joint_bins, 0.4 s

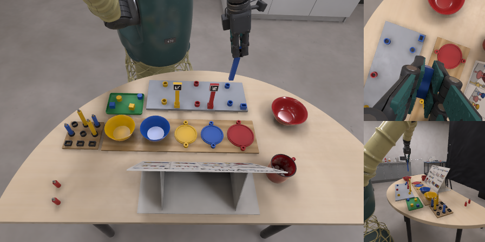R joints 143 22 65 102 -41 -67 -6, 624 96 347, 8 24 -97, 95 -32 0, 11. Torso joints 416. Camera 1148 -331 827, -53 24 -81, 36 93 4

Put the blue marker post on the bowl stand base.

116 102 121 125 121 154 146 0 128
